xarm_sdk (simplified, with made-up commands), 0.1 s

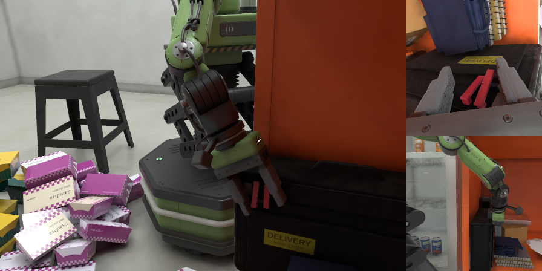R 534 -155 211, 38 32 -87, -64 -58 -50, 58. Camera 965 -444 538, -86 35 -36, 39 92 -3
arm.set_servo_cartesian([533.9, -154.6, 211.2, -150.0, -0.7, -48.3])
arm.set_gripper_position(528)

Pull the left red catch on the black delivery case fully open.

arm.set_servo_cartesian([539.0, -157.3, 215.5, -149.8, -2.0, -48.8])
arm.set_gripper_position(524)
